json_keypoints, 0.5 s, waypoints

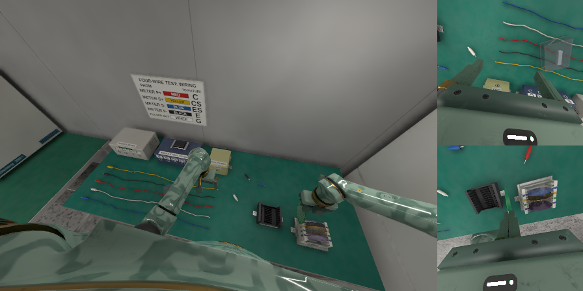R 368 -300 221, 1 0 -100, 0 -100 0, 0. L 380 158 215, 0 0 -100, 0 100 0, 110. Base. Camera 89 17 869, 64 15 -76, 22 -97 0
{"right": {"points": [367.1, -299.7, 340.6, 367.7, -289.9, 220.6, 367.7, -309.9, 220.6]}, "left": {"points": [380.2, 158.5, 335.2, 380.1, 223.4, 215.2, 380.1, 93.4, 215.2]}, "base": [0.0, 0.0, 0.000]}

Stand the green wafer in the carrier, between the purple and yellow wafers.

{"right": {"points": [341.7, -367.4, 340.6, 333.6, -361.9, 220.6, 350.5, -372.7, 220.6]}, "left": {"points": [379.9, 158.4, 334.8, 379.8, 223.4, 214.8, 379.8, 93.4, 214.8]}, "base": [0.0, -0.1, 0.000]}
